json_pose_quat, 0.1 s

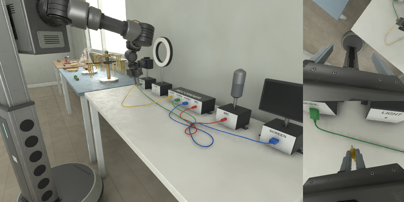R 547 -281 80, 25 -2 -97, -9 -100 0, 12. L 380 73 483, 0 0 -100, 0 -100 0, 110. Base. Camera -428 -1022 392, 79 50 -34, 53 -85 -1
{"right": {"position": [0.547, -0.281, 0.080], "rotation": [0.005, 0.991, -0.044, 0.125], "gripper": 0.012}, "left": {"position": [0.380, 0.073, 0.483], "rotation": [0.000, 1.000, 0.000, 0.000], "gripper": 0.110}, "base": [0.000, 0.000, 0.000]}

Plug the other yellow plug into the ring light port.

{"right": {"position": [0.550, -0.336, 0.067], "rotation": [0.020, 0.979, -0.161, 0.123], "gripper": 0.000}, "left": {"position": [0.380, 0.073, 0.482]}}
